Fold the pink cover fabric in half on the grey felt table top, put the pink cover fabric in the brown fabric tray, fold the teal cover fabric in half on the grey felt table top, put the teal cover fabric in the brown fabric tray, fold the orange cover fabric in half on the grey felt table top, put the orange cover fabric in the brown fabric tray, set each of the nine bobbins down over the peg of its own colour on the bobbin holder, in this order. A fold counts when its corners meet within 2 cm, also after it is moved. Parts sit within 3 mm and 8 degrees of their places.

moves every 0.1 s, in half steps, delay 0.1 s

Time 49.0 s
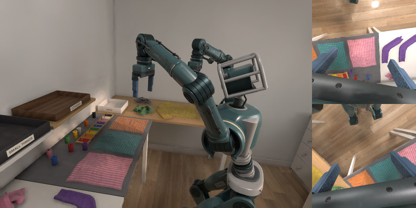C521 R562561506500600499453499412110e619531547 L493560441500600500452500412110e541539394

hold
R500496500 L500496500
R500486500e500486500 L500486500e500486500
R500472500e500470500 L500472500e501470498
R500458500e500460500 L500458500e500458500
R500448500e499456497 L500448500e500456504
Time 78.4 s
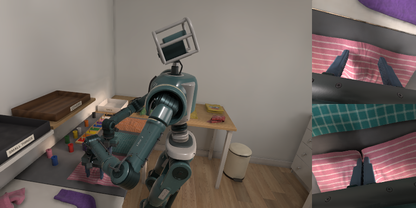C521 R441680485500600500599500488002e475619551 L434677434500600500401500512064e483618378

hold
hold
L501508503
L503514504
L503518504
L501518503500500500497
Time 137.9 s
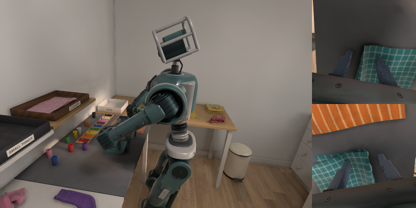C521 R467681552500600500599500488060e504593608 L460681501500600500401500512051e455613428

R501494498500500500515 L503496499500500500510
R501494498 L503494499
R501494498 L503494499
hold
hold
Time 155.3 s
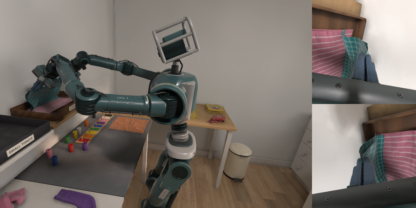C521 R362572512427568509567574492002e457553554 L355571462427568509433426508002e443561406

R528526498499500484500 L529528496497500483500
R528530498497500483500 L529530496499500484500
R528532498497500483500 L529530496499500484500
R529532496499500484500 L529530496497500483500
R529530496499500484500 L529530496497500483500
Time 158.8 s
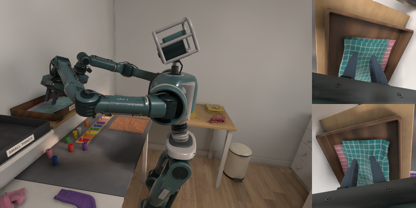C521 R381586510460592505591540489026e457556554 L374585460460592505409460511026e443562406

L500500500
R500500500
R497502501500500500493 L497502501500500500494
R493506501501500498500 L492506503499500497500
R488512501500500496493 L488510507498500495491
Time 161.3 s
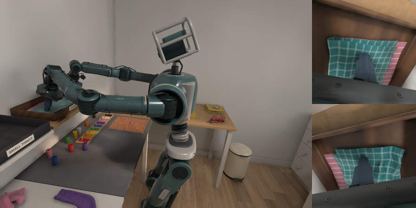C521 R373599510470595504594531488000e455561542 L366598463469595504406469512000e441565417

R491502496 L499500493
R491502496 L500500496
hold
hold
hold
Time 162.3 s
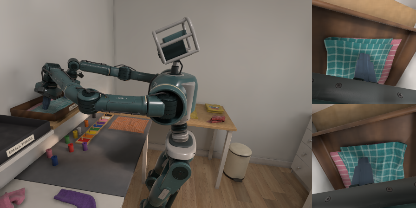C521 R369596510466594504593534489000e455558537 L365595462467594504406467512000e441564417

R464496510503500517500 L480496508501500512500
R463498507502500519500 L479498508501500512500
R464498510502500519500 L479500508502500510500
R465498512502500519500 L478500509502500510500
R465498512502500519500 L478500509502500510500
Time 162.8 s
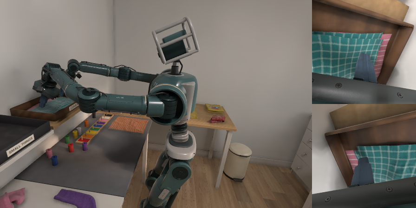C521 R360594512452587506587549490000e455559537 L359594464458591505410458511000e441564419

R465502508503500517500 L476502509500500509500
R468508507502500514500 L476506509500500509500
R473510505501500512500 L479506508501500507500
R480508506500500509500 L483506508502500505500
R490504502499500506500 L491504505500500504500
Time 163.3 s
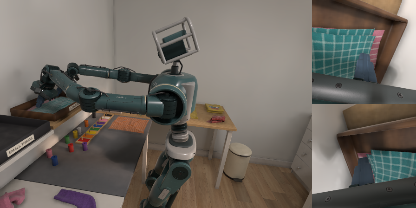C521 R352596515440580507579560490000e455561535 L353595467452587506413451511000e440565422

R497502501
hold
hold
R500504500 L498502499
R498508499 L500504500
R498510499 L499506502
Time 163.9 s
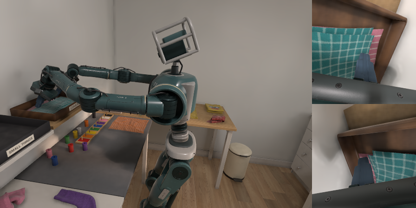C521 R351597515439579507578562490000e455562535 L352596467450587506414450511000e440565423

R501510498 L500506500
R499510502 L500506500
R499510502 L500504500
L500504500
hold
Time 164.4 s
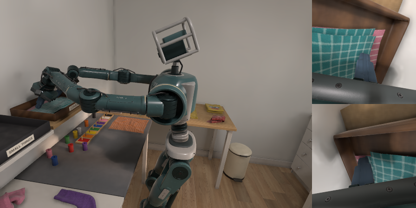C521 R351599515439579507578562490000e455563535 L352597467450586506414450511000e440566423

hold
hold
L500502500
L498506499
L497506496
L498502495
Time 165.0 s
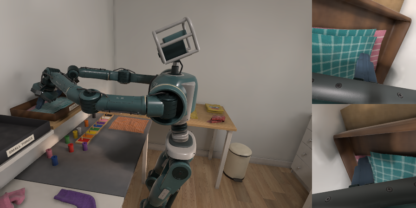C521 R351599515438578507578562490000e455563535 L352598467450586506414450511000e440566423

L499500493
L499500493
L497500492e502492492
L499500493
hold
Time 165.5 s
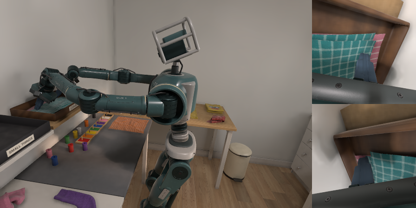C521 R351599515438578507578562490000e455563536 L352598465450586506414450511000e440566421

hold
L498502499
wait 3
L498504499
hold
L497504496
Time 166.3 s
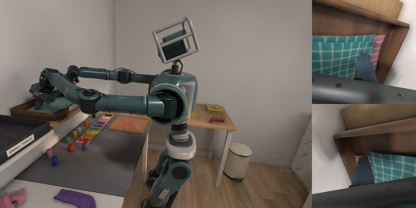C521 R351599515438578507578562490000e455563536 L352598464450586506414450511000e440566420

L499504493
L498504490
L498502490
L497502492
L498504495
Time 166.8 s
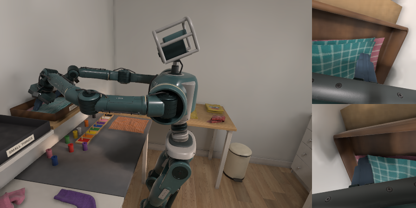C521 R351599515438578507578562490000e455563536 L352598463450586506414450511000e441566419

L497504496
hold
hold
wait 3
R500500500 L498496499
R500492500 L498488499
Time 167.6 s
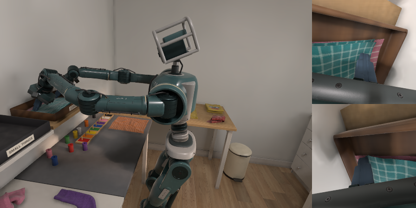C521 R351599515438578507578562490000e455563536 L352598462450586506414450511000e441566419

R500484500 L500482500
R503478499500500500510 L504478502500500500510
R505474498500500500507 L506474501500500500507
R507470499501500498509 L506470501500500500509
R516464499500500496500e504474515 L512466497
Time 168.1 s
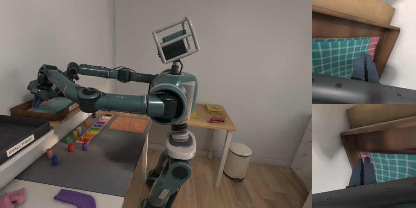C521 R351594515439579507578561490004e455561535 L352593462450587506414450511004e441564419

R527462495499500493508 L521464497501500498508
R536466495499500493500 L526466497
R541470493500500491504 L528472498499500497503
R545476495499500488500 L532478498
R546480491499500488503 L535482497499500497503
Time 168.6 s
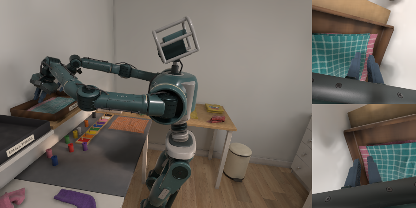C521 R360584513445583507582556490016e456555542 L359584461452587506413451511016e441560415

R548484492499500488500 L535486497
R548488492499500488500 L532488498501500498500
R536494495498500490500 L525492499
R525496494 L517496497499500497500
R512498497499500497500
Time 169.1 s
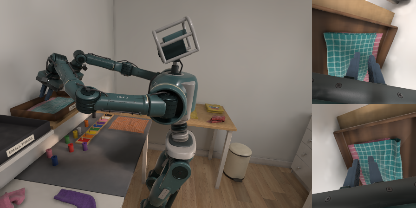C521 R371581511453588506587548489019e456553549 L367581461453588506413452511019e443560409

L502500501
hold
hold
R510498498501500498503 L510498498500500500503
R523494498501500498507 L523494498501500498508
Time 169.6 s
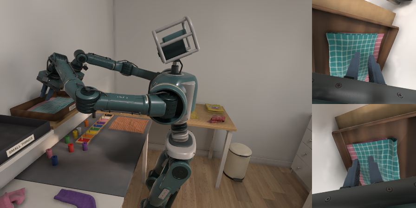C521 R373581511453588506588547489019e457553550 L368581461453588505412453511019e443560408

R544490496 L539492496
R561488498498500499507e510492549 L555490497501500498506
R576490498499500497500 L569490499499500497500
R586492501500500496507 L579492502499500497507e511498468
R590496507 L585496507500500496500e513494468
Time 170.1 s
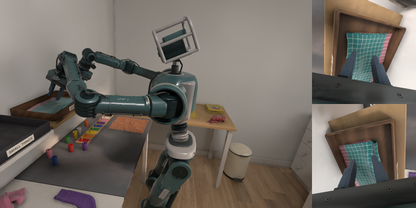C521 R388578510454589506588546489037e459552560 L382578460454589506412454511037e445560402

R592500512498500495504 L587500512500500496505e508500477
R589508518 L586510519500500496500e505508485
R585520522500500496504 L585520522500500496504e505498489
R581534525500500496500 L578532526e503500493
R577542530500500496505 L575540529500500496504e501500498
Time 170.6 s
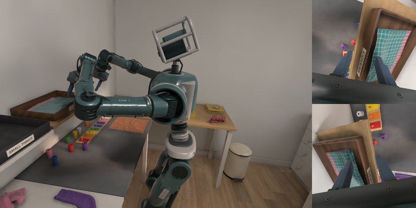C521 R412581515457590505589544489048e464553575 L405581465457590505411456511049e447560395

R568548534 L570548535e495508511
R560554537500500496500 L563554539498500495500e490514522
R550560544499500493500 L553558547498500495500
R540562550499500493503 L542562551499500493503
R535566552499500493500 L537566553500500491500
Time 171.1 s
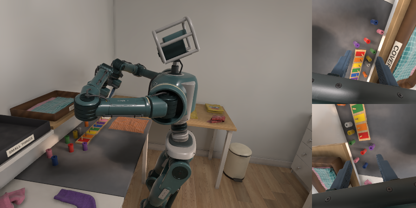C521 R428595525460592505591540489056e472561589 L421595475460591504409460511056e445563399

R533570551500500491500 L534568549500500491500
R532572549499500488500e548528543 L533570547500502491500
R529572547499500488500e548524538 L531572546499502488500
R529574547499500488500 L530574545499500488500
R529576547499500488503 L530574545499500488503
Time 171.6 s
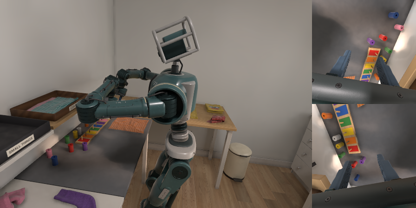C521 R437614538469595504594532489056e485570602 L430614489469595504406469512056e442572412

R528576544500500487500 L528574544500500487500
R527574546499500484500 L528574544499500484500
R525574545497500483500 L528574544499500484500
R525574545497500483500 L527574546497500483500
R525576545498500481500 L525574545498500481500
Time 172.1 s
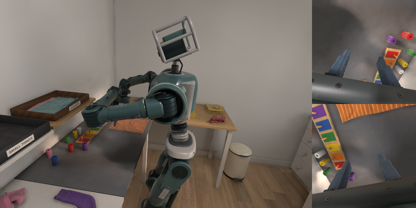C521 R445635550482598502598518488059e498577609 L438634501482598502402482512059e442583424

R522574542499500479500 L525574541499500479500
R519564535500500482500 L521564534500500482500
R516550527499500484500 L516550527500500487500
R511532519 L509532518498500490500
R506518510500500496500 L504518511499500493500
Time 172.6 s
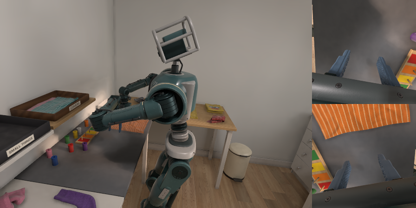C521 R450652560499600500599501488059e504581611 L443651510498600500401498512059e445594435

R502508505 L502506505
R500502500501500498500 L502502501
hold
hold
hold
B500498500
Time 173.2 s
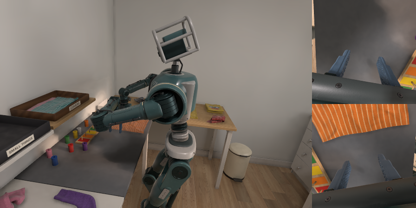C521 R451653561500600500599500488059e504582611 L444653511500600500401500512059e446595437

B500494500
B500489500
B500484500
B500480501
B500476501
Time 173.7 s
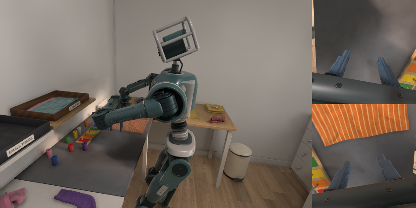C521 R452653566500600500599500488059e504582615 L445653516500600500401500512059e447595441

B500473501
B500470500
B500467500
B500465501
B501464501
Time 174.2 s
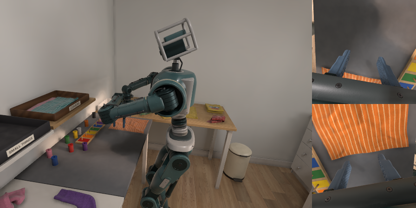C521 R453653582500600500599500488059e506582630 L446653532500600500401500512059e449595456

B501463501
B500462501
B500463501
B500463501
B500465501
